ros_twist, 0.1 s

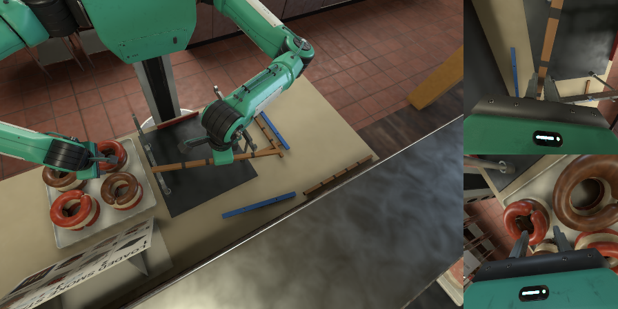R 398 -323 128, -32 9 -94, 91 -25 -34, 50. L 614 23 263, -7 1 -100, -96 26 7, 13. Base. Camera 885 -121 864, -39 27 -88, 45 89 7

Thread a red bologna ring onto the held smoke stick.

right_twist: {linear: {x: 0.000, y: 0.000, z: 0.000}, angular: {x: 0.00, y: 0.00, z: 0.00}}
right_gripper: {position: 0.050}
left_twist: {linear: {x: -0.089, y: -0.167, z: 0.156}, angular: {x: -0.05, y: -0.18, z: -0.31}}
left_gripper: {position: 0.000}
cmd_vel: {linear: {x: 0.000, y: 0.000}, angular: {z: 0.00}}
